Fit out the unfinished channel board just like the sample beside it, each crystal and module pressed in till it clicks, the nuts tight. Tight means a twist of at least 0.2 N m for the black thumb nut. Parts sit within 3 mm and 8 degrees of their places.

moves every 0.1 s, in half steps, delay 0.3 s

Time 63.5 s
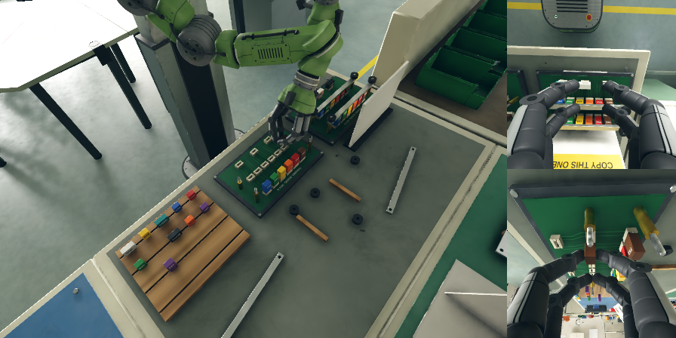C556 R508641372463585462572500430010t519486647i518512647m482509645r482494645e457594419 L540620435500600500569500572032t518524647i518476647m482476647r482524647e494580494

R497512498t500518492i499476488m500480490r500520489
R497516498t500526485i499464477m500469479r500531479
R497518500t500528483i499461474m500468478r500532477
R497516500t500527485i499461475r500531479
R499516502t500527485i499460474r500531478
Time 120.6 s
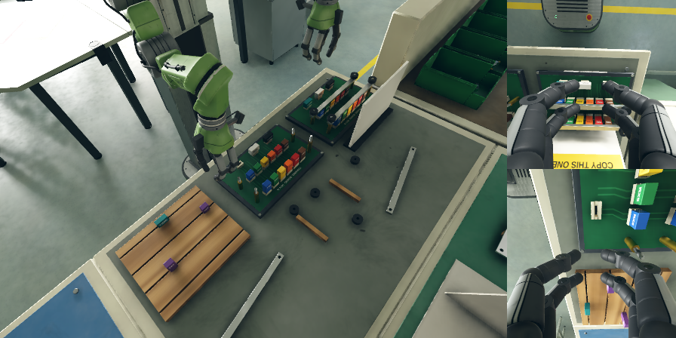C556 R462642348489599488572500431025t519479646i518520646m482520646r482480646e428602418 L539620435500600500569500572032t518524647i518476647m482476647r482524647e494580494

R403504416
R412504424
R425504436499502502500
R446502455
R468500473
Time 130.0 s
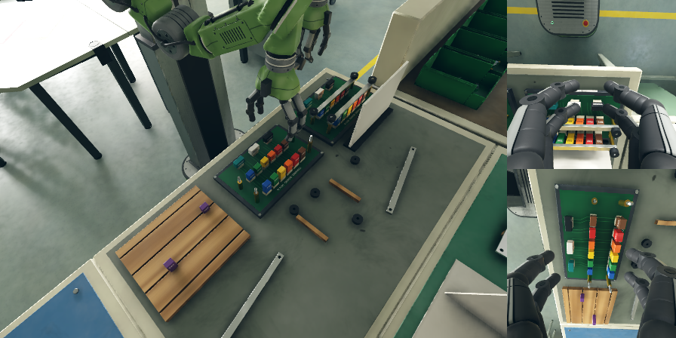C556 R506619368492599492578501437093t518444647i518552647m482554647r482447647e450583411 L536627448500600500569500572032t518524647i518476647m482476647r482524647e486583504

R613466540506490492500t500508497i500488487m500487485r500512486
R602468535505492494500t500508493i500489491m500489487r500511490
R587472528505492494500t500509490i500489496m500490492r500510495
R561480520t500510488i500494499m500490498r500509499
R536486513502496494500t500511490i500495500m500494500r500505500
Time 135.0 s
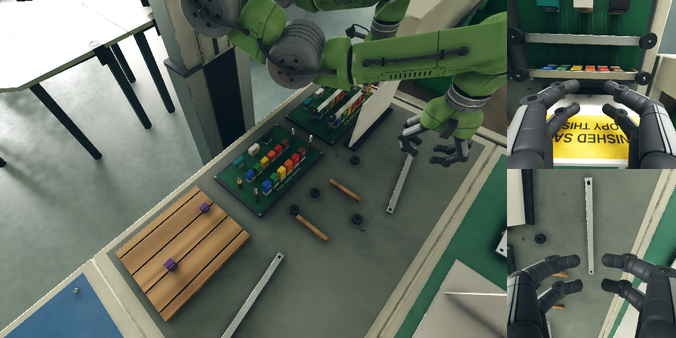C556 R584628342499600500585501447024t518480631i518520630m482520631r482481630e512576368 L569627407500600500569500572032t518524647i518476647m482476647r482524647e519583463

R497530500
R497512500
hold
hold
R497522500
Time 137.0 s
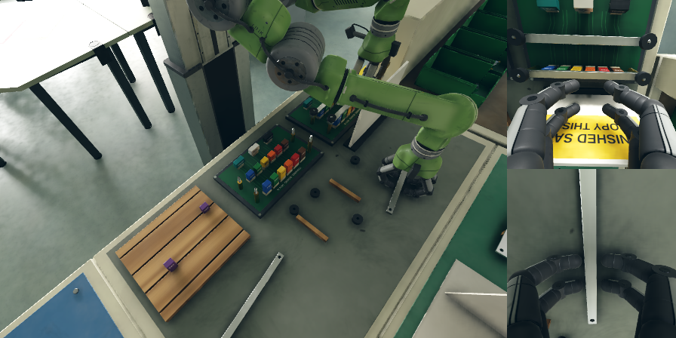C556 R584659343500600500585500447022t518482630i518519630m482519630r482481630e513577368 L569627407500600500569500572032t518524647i518476647m482476647r482524647e519583463

Rt500500501i500495500m500498500r500505500
Rt500502498i500494497m500494497r500506497
Rt500510493i500483489m500482489r500518489
Rt500518487i500474479m500473479r500527479
R494500501t500519486i500473478m500471477r500529477
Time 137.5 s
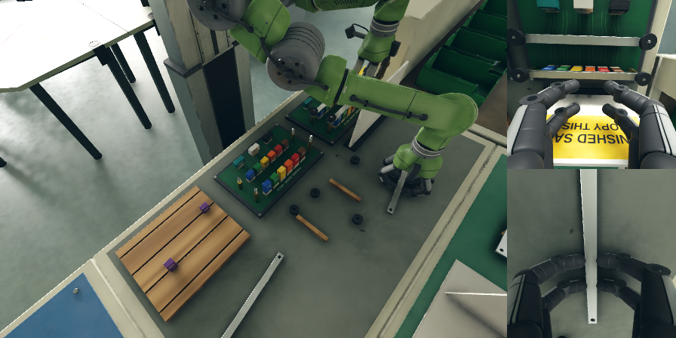C556 R584659343500600500585500447011t518486631i518513631m482513631r482486631e513577368 L568627407500600500569500572032t518524647i518476647m482476647r482524647e519583463

R494488501t500518487
R490474500
R466460491501502498500t501518487
R431458484501506498500
R402462479500506500500
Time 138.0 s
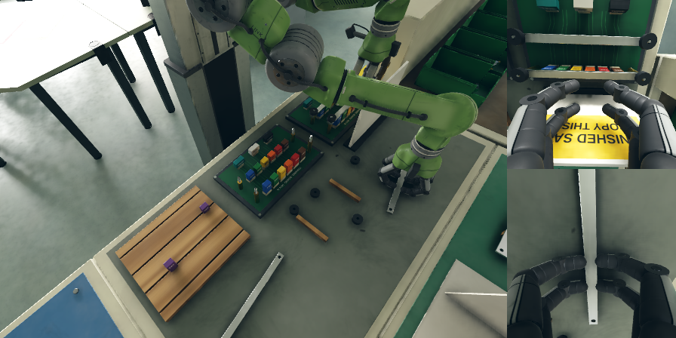C556 R583659343500600500585500447009t518487629i518512630m482512630r482487630e512578368 L569627407500600500569500572032t518524647i518476647m482476647r482524647e519583463

R389470476499506502500
R382476479500508503500
R381478483500508503500
R382478499500508503500
R384478515500508503500
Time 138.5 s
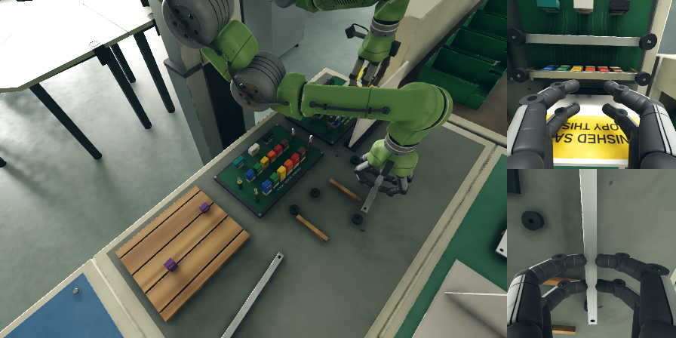C556 R563649338502600500582498443009t519487630i518512630m482512630r482487630e494592370 L568627407500600500569500572032t518524647i518476647m482476647r482524647e519583463

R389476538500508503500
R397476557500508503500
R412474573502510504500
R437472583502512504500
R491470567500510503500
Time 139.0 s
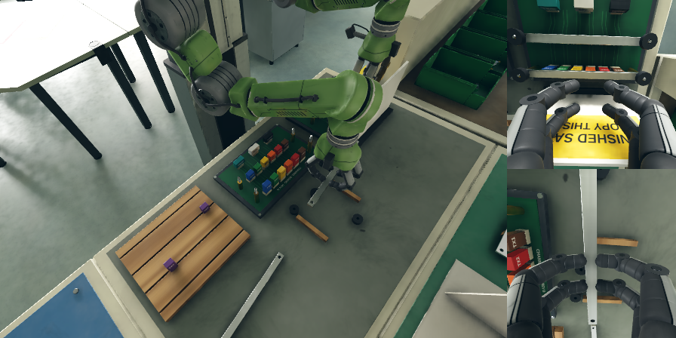C556 R533643342502600499578498438009t519487630i518512630m482512630r482487630e471601379 L569627407500600500569500572032t518524647i518476647m482476647r482524647e519583463

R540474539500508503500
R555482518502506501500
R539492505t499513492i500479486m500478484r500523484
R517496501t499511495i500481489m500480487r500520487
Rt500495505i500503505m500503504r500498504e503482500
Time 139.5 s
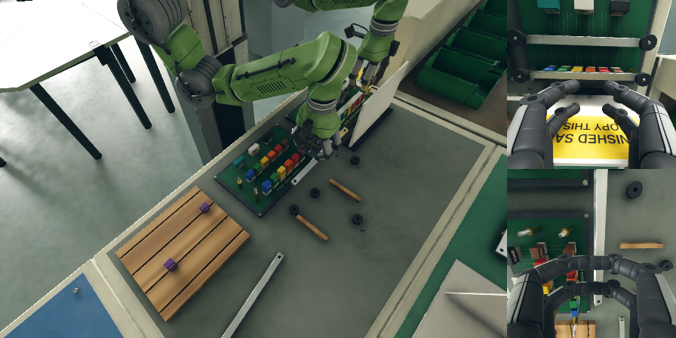C556 R528635357500600499573499431000t519494625i518504625m482505626r482495626e461601385 L568627407500600500569500572032t518524647i518476647m482476647r482524647e519583463

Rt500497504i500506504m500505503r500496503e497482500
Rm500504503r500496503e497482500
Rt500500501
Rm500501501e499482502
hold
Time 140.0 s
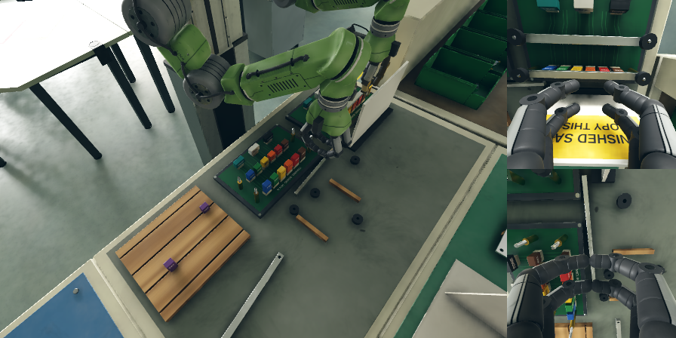C556 R532635357500600500572500431000t518490630i518507629m482508629r482493630e465600384 L568627407500600500569500572032t518524647i518476647m482476647r482524647e519583463

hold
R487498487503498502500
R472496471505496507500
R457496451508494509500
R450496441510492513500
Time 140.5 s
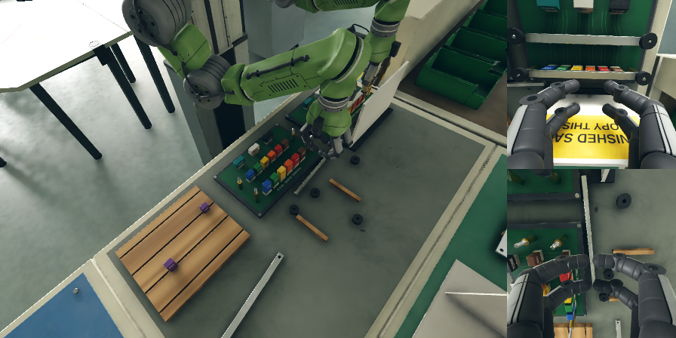C556 R532635357500600500572500431003t518491631i518509630m482509631r482491631e465600384 L569627407500600500569500572032t518524647i518476647m482476647r482524647e519583463

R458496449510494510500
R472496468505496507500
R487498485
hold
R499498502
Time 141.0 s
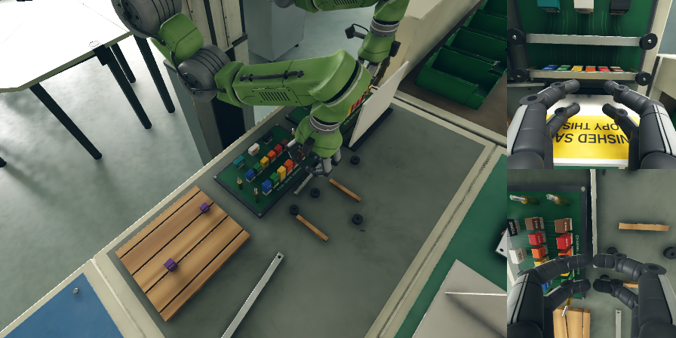C556 R522634345492599508575512435003t518491631i518509630m482509631r482491631e465592381 L568627407500600500569500572032t518524647i518476647m482476647r482524647e519583463

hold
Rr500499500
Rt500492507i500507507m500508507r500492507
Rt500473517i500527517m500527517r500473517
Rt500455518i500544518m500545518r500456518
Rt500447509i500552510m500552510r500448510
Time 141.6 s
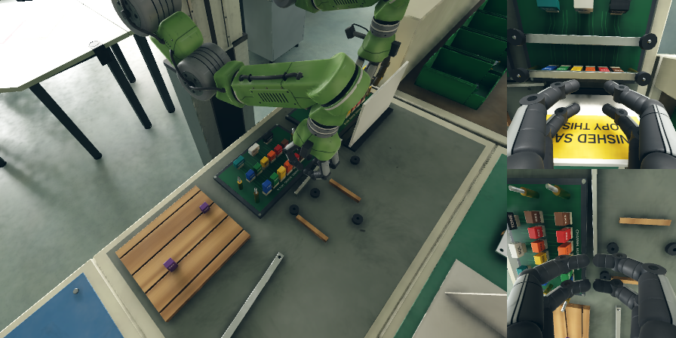C556 R521634344491599508576512436003t518491631i518509630m482509631r482491631e465591381 L568627407500600500569500572032t518524647i518476647m482476647r482524647e519583463

Rt500463501i500538502m500538501r500461501
Rt500478497i500525497m500525497r500475497
Rr500489497
hold
Rt500504499i500499499m500498499r500501499
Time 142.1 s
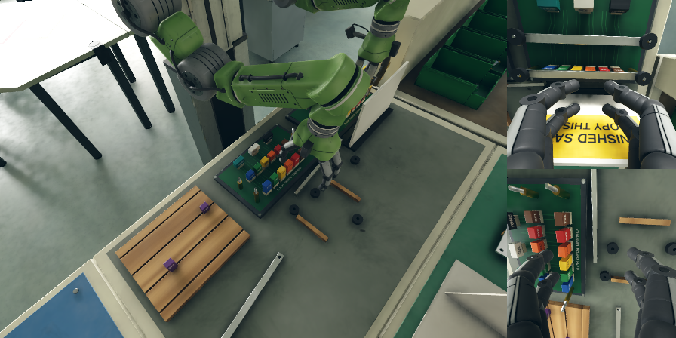C556 R521634343491599508575512436100t518440650i518557650m482557650r482443650e465591381 L568627407500600500569500572032t518524647i518476647m482476647r482524647e519583463

R499500502t500513500i500492500m500491500r500507500e499490502 Le500502500
Rt500513500i500489500m500489500r500512500
R499502502t500510500i500489500m500489500r500511500
Rt500506499i500489499m500490499r500510499
R499502502i500489499m500490499r500511499
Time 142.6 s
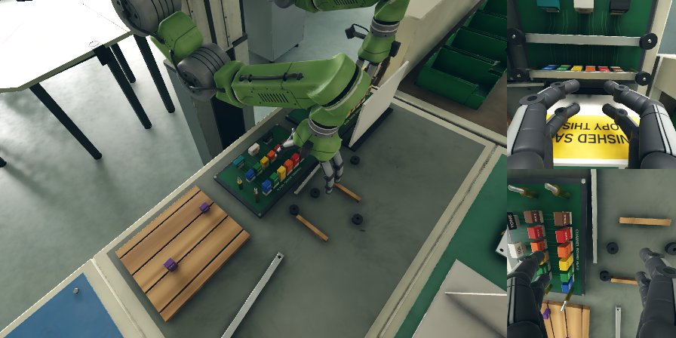C556 R521634343491599508575512436122t518432647i518570647m482570647r482430647e465590381 L568627407500600500569500572032t518524647i518476647m482476647r482524647e519583463

R499502502t500504500i500489500m500489500r500511500
Rt500505500i500488500m500488500r500512500
R499500502t500507500i500487500m500488500r500513500
R497502500t500508500i500488500m500488500r500512500
Rt500508500i500488500m500488500r500512500
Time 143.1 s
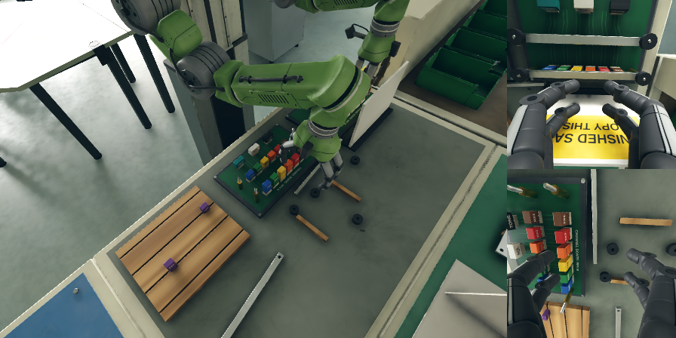C556 R521635344491599508575512436093t518444646i518552646m482554646r482447646e465590381 L568627407500600500569500572032t518524647i518476647m482476647r482524647e519583463

R499502502t500508500i500488500m500488500r500512500
R499502502t500509500i500488500m500488500r500512500
R499502502t500509500i500488500m500488500r500512500
Rt500512500i500488500m500488500r500512500
R499502502t500512500i500488500m500488500r500512500
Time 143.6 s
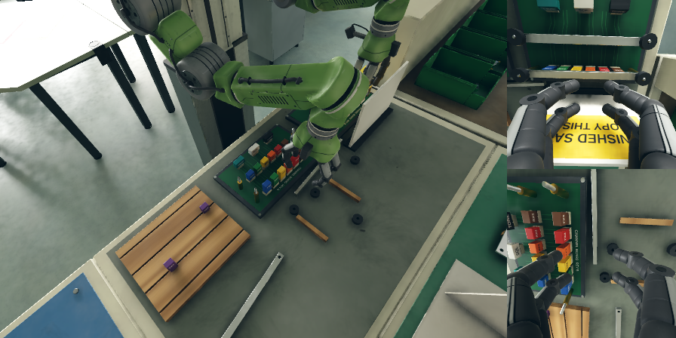C556 R521635343491599508575512436067t518454647i518537647m482538647r482463647e465591381 L568627407500600500569500572032t518524647i518476647m482476647r482524647e519583463

Rt500512500i500490500m500489500r500511500
R499502502t500512500i500495500m500495500r500505500
R497502500t500512500i500496500m500495500r500504500
R496502502t500503499i500495498m500494498r500505498
R498502503t500513495i500478491m500477491r500522491
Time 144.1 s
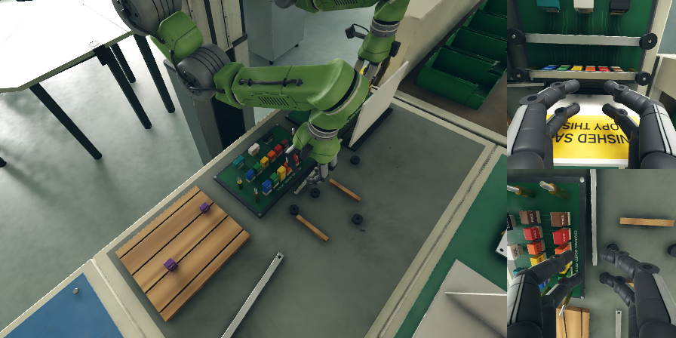C556 R521636344491599508575512435030t518472647i518518647m482519647r482482647e465591381 L568627407500600500569500572032t518524647i518476647m482476647r482524647e519583463

R499502502t500504500i500499500m500499500r500501500
R499502502t500510497i500490496m500490496r500510496
R499502502t500518492i500480488m500477486r500523486
R499504502t500498502i500508503m500506502r500494502
R497504500
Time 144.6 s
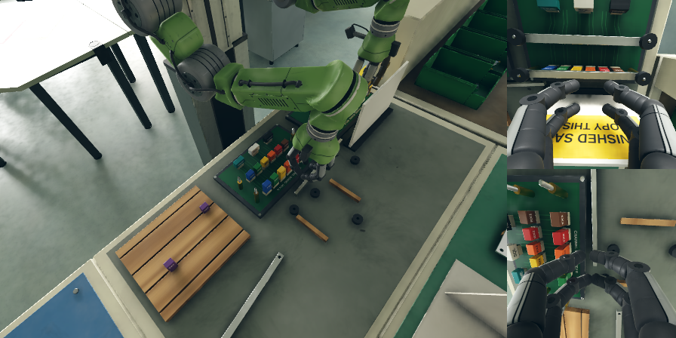C556 R521637344491599508576512436000t518487644i518503642m482506644r482494643e465592381 L568627407500600500569500572032t518524647i518476647m482476647r482524647e519583463

R497504500t500494503m500510504r500491504
R499504502m500506502r500494502
R499506502
R499506502r500499500
R499506502
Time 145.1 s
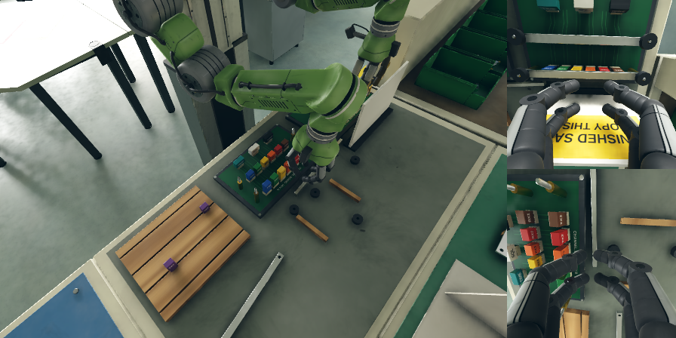C556 R521638343491599508575512435010t518486647i518512646m482512646r482488646e465593381 L569627407500600500569500572032t518524647i518476647m482476647r482524647e519583463

R499506502
R497508500m500499500
R497510500
R499512502
R499512502
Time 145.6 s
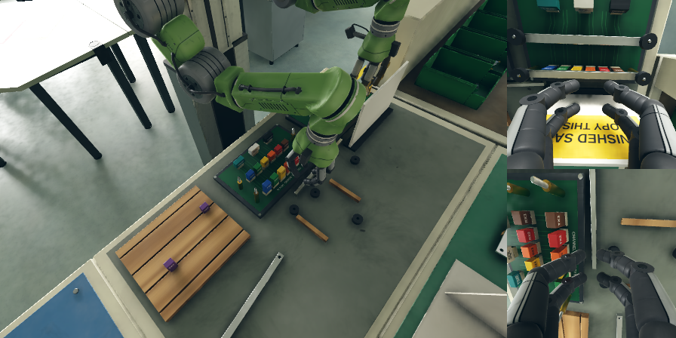C556 R521640344491599508575512435013t518485647i518514647m482515647r482485647e464594381 L568627407500600500569500572032t518524647i518476647m482476647r482524647e519583463

R499512502
R499514502
R499514502
R499510502
R497508500
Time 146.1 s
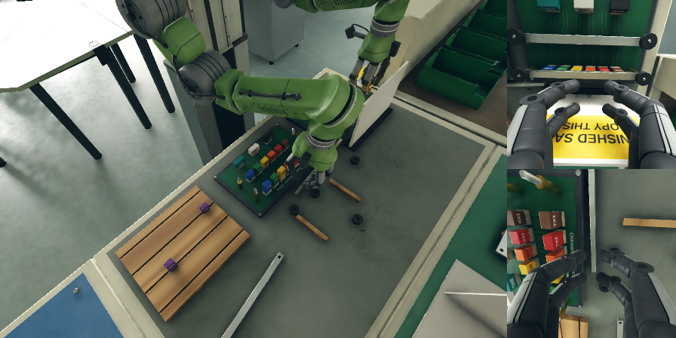C556 R521644344491599508575512436013t518485647i518514647m482514647r482485647e464595381 L568627407500600500569500572032t518524647i518476647m482476647r482524647e519583463

R497506500
R499504502
hold
hold
hold
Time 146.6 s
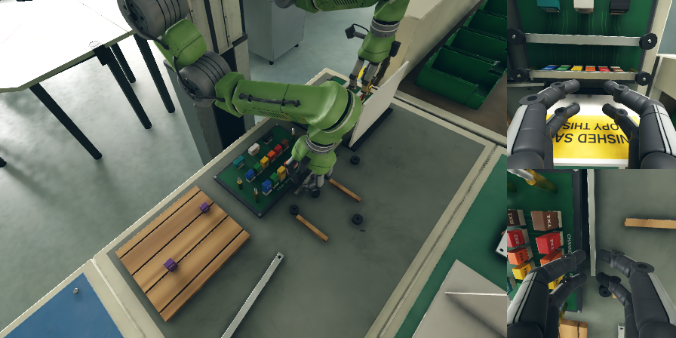C556 R521647343491599508575512435013t518485647i518514647m482514647r482485647e464596381 L568627407500600500569500572032t518524647i518476647m482476647r482524647e519583463

R497508500
R497520500
R499528502
R499530502499498502500
R500524500
R500514500500500500500
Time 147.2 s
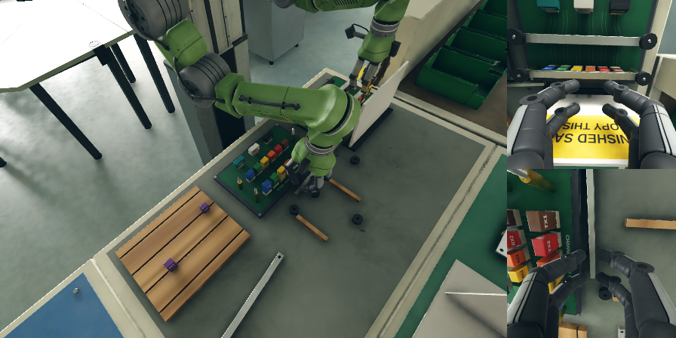C556 R521648344491599508575512436013t518485647i518514647m482514647r482485647e464597382 L568627407500600500569500572032t518524647i518476647m482476647r482524647e519583463

R500506500
R500504500
hold
hold
Rm500501500
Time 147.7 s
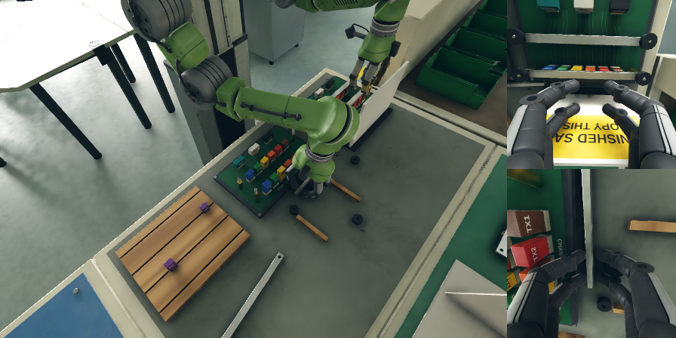C556 R521654343490599508576513436013t518485647i518514647m482514647r482485647e464598381 L569627407500600500569500572032t518524647i518476647m482476647r482524647e519583463

hold
Rt500503500i500498500m500497500r500503500
Rt500505500i500496500m500495500r500505500
hold
Rt500505500i500495500m500495500r500505500
Rt500500499i500495500m500500499r500501500
Rt500505498i500495498m500493497r500506497
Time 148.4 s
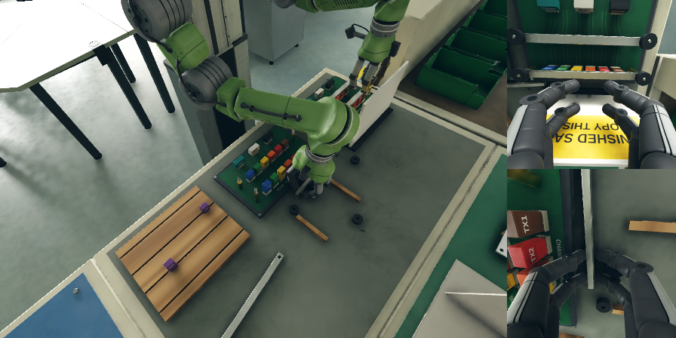C556 R522655343490599508576513436011t518486647i518513646m482513647r482486647e464598381 L568627407500600500569500572032t518524647i518476647m482476647r482524647e519583463

Rt500513494i500483492m500481491r500519491
Rt500521489i500473484m500471484r500529483
R497498500t500523487i500470481m500469481r500531481
R499492502t500522488r500530482
R497486500t500521489
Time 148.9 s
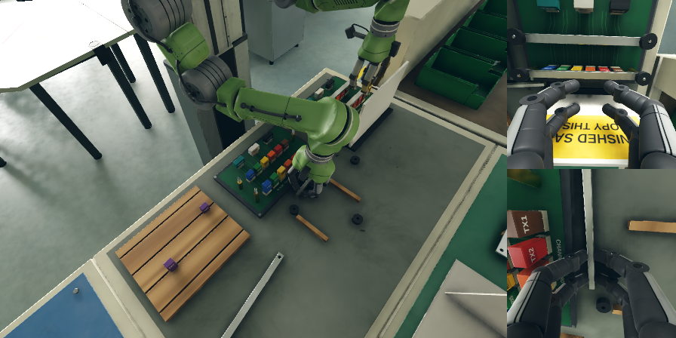C556 R521655343490599508576513436003t518490646i518509646m482509646r482490646e464598381 L569627407500600500569500572032t518524647i518476647m482476647r482524647e519583463

R495476496m500470482
R495466491
R494466488
R494476488
R495488493
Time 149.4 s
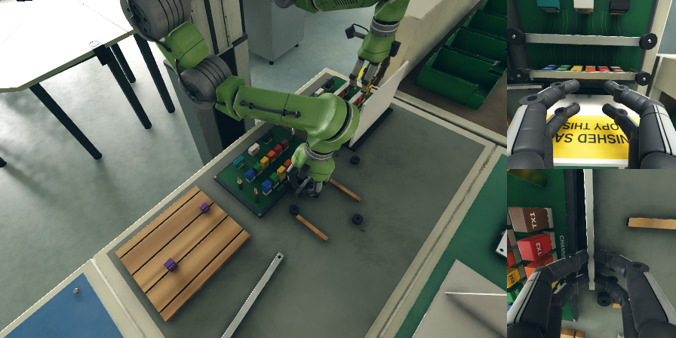C556 R521651342490599508576513436002t518491646i518509646m482509646r482491646e464598381 L568627407500600500569500572032t518524647i518476647m482476647r482524647e519583463

hold
hold
hold
R496498489503500502500
R493498474508502509500
R489498456513504515500
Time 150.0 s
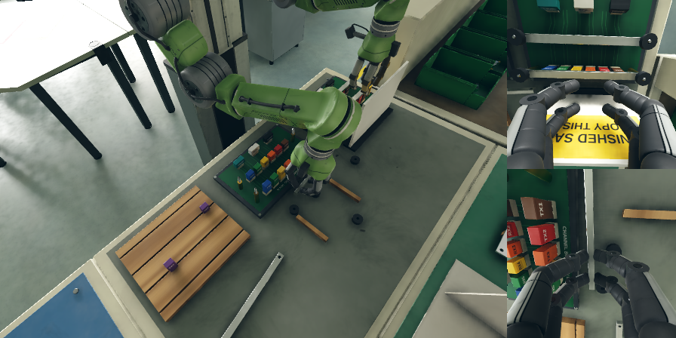C556 R520647340490599508576513436002t518491646i518509646m482509646r482491646e465596380 L568627407500600500569500572032t518524647i518476647m482476647r482524647e519583463

R487498442518504519500
R485498435520504520500
R485496432521504522500
R483496434521504522500
R482498435520504520500
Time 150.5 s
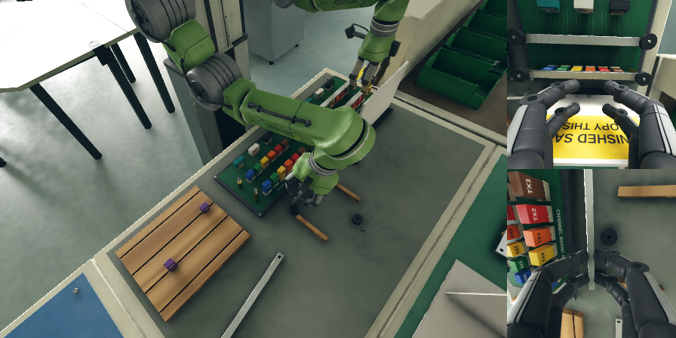C556 R518647332481597517572526436002t518491646i518509646m482509646r482491646e472592372 L568627407500600500569500572032t518524647i518476647m482476647r482524647e519583463

R483502444518504519500
R487504452515504517500
R490510467510502510500
R494516482505500504500
R497518495
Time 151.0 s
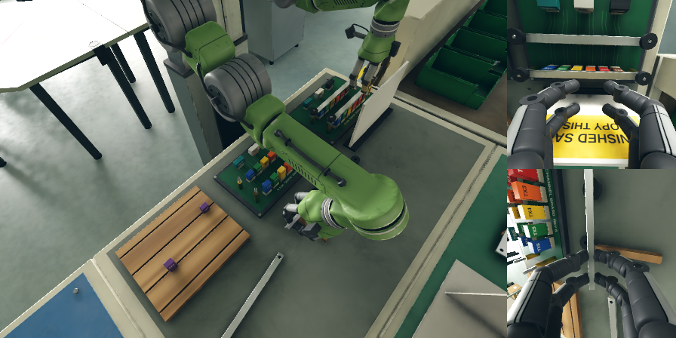C556 R513647315464586536562551441002t518491646i518509646m482509646r482491646e486579350 L568627407500600500569500572032t518524647i518476647m482476647r482524647e519583463

R498516499
R499510502
R500506503i500469481
hold
hold
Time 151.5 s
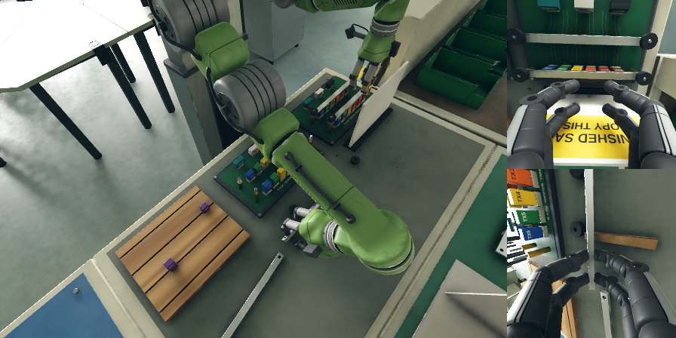C556 R512651310459582541559558443002t518491646i518509646m482509646r482491646e491577342 L568627407500600500569500572032t518524647i518476647m482476647r482524647e519583463

R498500503
hold
Rt500516492i500476487m500477488r500523488
R498502503t500505498i500491497m500492497r500508497
Rt500499500i500501500m500501500r500499500
R499502502t500499500m500501500r500499500
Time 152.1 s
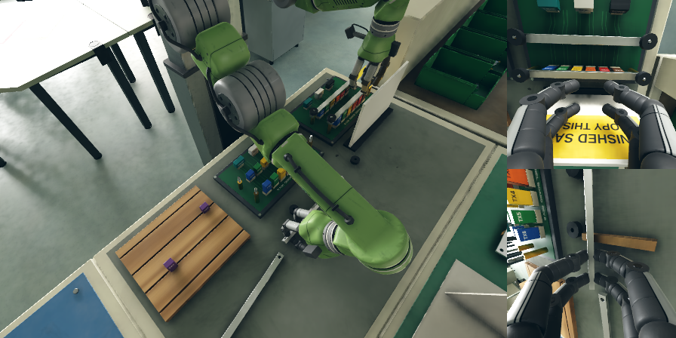C556 R512652310460582541559557443002t518491646i518509646m482509646r482491646e491577342 L568627407500600500569500572032t518524647i518476647m482476647r482524647e519583463

R500502500t500499500i500502500m500501500r500499500
R505500497499500502500t500499500i500502500m500502500r500498500
R508496493t500497499i500504499m500503499r500497499
R511482493i500503500r500497499
R509470495497500498500
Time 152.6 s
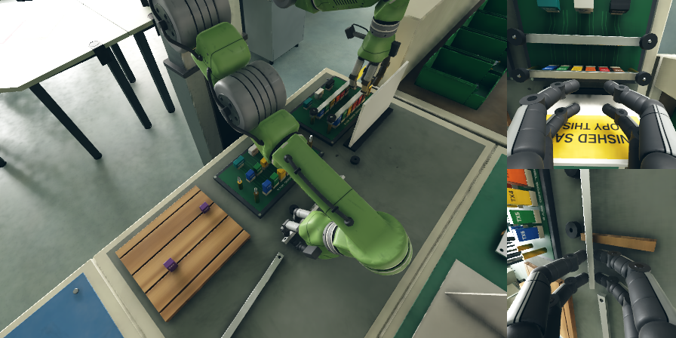C556 R512653310460582541559557443006t518488647i518510646m482511647r482489646e491577342 L568627407500600500569500572032t518524647i518476647m482476647r482524647e519583463

R514468511487500487500t500501500r500499500
R518474532479500478500t500500501i500501501m500501501
R521478547472500471500i500501500r500499501
R525484553468500467500t500499501i500501500m500501501
R528490555464500464500i500501500e437560593
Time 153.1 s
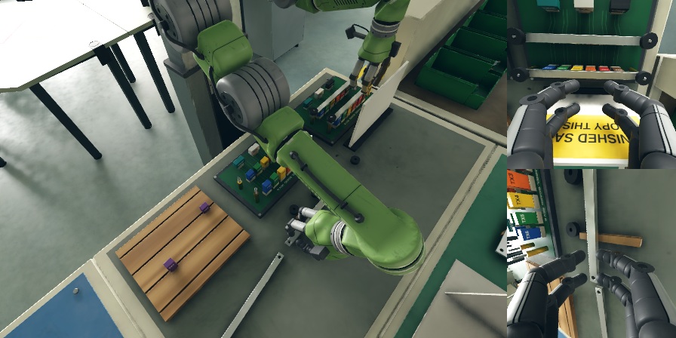C556 R516648309462585537561553441012t518485646i518514646m482514646r482486646e491577343 L569627407500600500569500572032t518524647i518476647m482476647r482524647e519583463

R529494553466500466500t500499500
R525494543472500471500
R517496531480500480500
R509498517489500489500
hold
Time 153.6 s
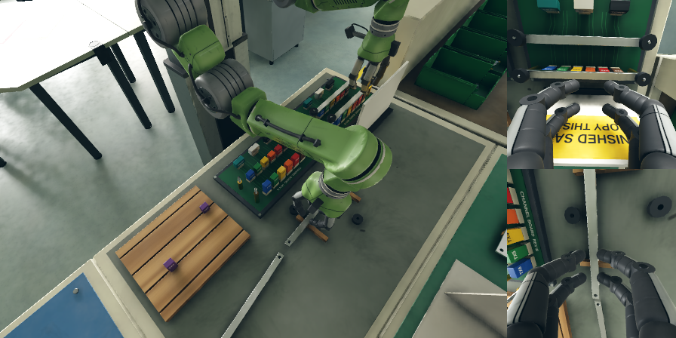C556 R523645321490599510571514431014t518485647i518515647m482515647r482485647e475593368 L568627407500600500569500572032t518524647i518476647m482476647r482524647e519583463

hold
R499498502
hold
R499506502t500496500i500505500m500505500r500495500
R497522500500496497500
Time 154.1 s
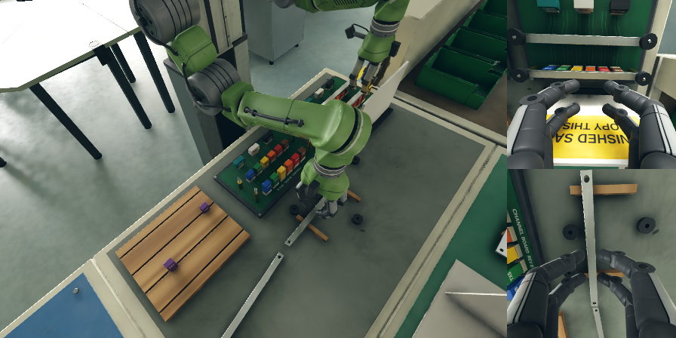C556 R526645324499600500572501430015t518484647i518515647m482515647r482485647e470597374 L568627407500600500569500572032t518524647i518476647m482476647r482524647e519583463

R497532500r500496500
R498534503498496499500
R499526502
R499518502
hold
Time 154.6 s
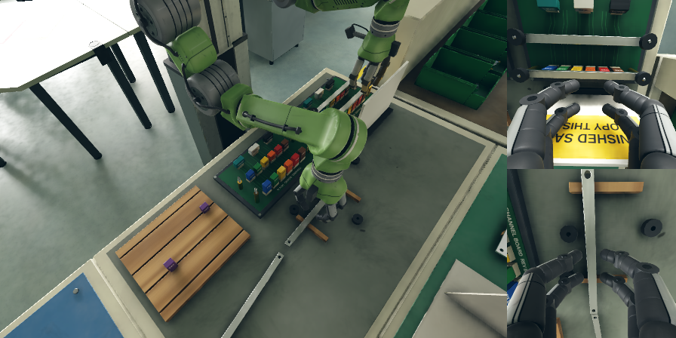C556 R526650324500600500573500432023t518481647i518519647m482520647r482480647e469597375 L568627407500600500569500572032t518524647i518476647m482476647r482524647e519583463

R499502502501500498500
hold
hold
hold
Rt500505500i500495500m500495500r500505500
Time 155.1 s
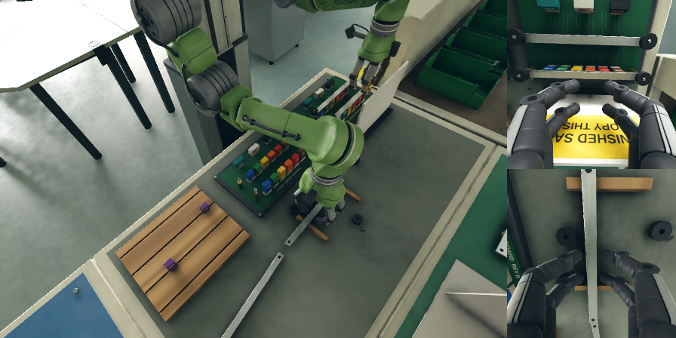C556 R526653325501600500574500432023t518480647i518520647m482520647r482480647e468598375 L568627407500600500569500572032t518524647i518476647m482476647r482524647e519583463

R499496502
R499482502t500505500i500495500m500495500r500505500
R499464507t500505500i500495500m500495500r500505500
R504440534500502500500t500505500i500495500m500495500r500505500
R506424563i500495500m500495500r500505500
R511420580500504503500t500509497i500487495m500487495r500513495
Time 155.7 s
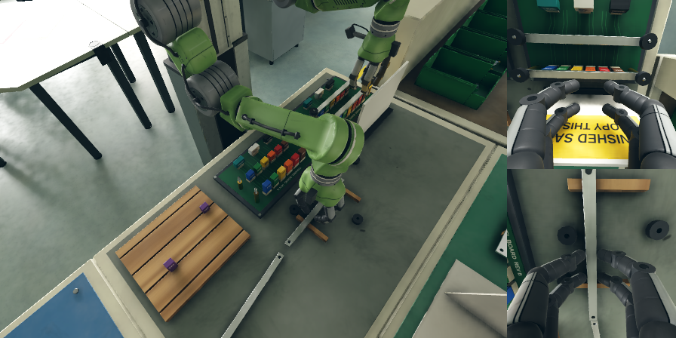C556 R526651325501600500574499432014t518486647i518515647m482515647r482485647e468598375 L568627407500600500569500572032t518524647i518476647m482476647r482524647e519583463

R511430580t500501500i500498500m500498500r500502500
R509450560502502501500
R505470539
R501488518502502501500
R499496507
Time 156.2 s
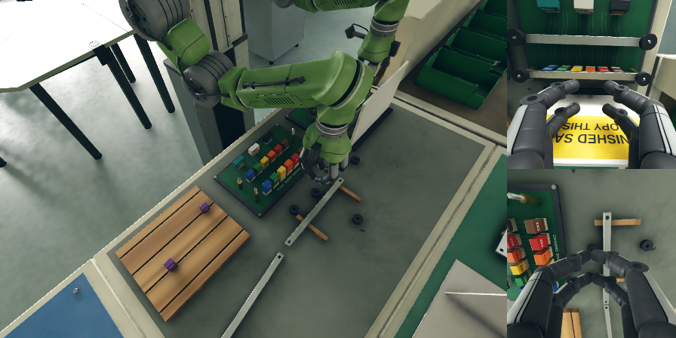C556 R528633341500600499572499431000t518492646i518507645m482507646r482493645e467595380 L568627407500600500569500572032t518524647i518476647m482476647r482524647e519583463

hold
hold
hold
hold
hold
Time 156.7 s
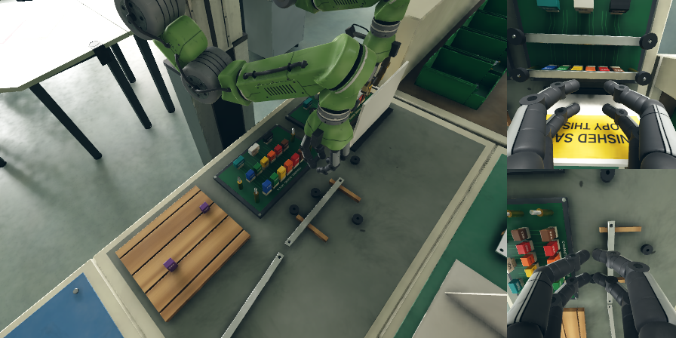C556 R529630344500600500572500430003t518491647i518509647m482509647r482491647e467593381 L568627407500600500569500572032t518524647i518476647m482476647r482524647e519583463

R499500502
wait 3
R495508486t500494500i500506500m500506500r500494500
R493522464500498500500t500489500i500511500m500511500r500489500
R489538436501496498500m500510500
R487554416501494498500
R486562423498496499500
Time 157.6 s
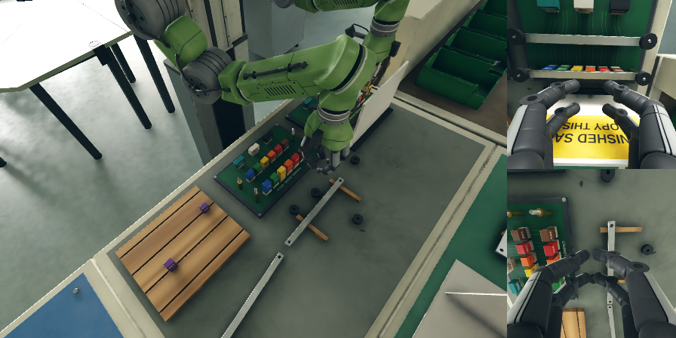C556 R529631343500600500572500430004t518490647i518510647m482510647r482490647e467594381 L568627407500600500569500572032t518524647i518476647m482476647r482524647e519583463

R490564444
R494558472
R497548495498498499500
R498532503
R498520503
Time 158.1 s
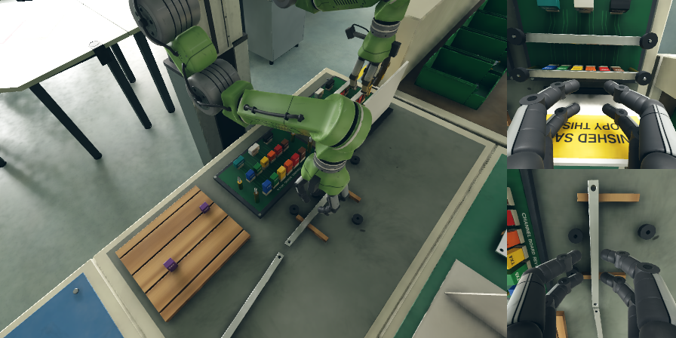C556 R527645326500600501574501432024t518480647i518520647m482520647r482480647e469597375 L569627407500600500569500572032t518524647i518476647m482476647r482524647e519583463

hold
hold
R500500500
Re498486503
hold
